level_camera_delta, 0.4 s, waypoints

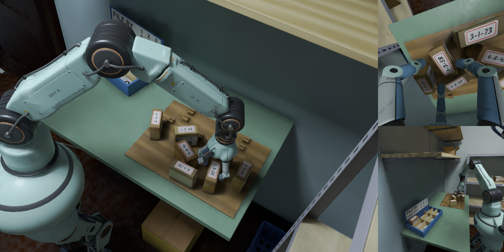R 166 916 584, 1 100 0, -22 0 98, 67, tips 0 -43 147, 36 21 146, -36 21 146. Base. Camera 1047, 6 78 63, 100 -8 0

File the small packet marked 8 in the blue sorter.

R501538500500500500502t500501500i501501500m499501500 B500500500
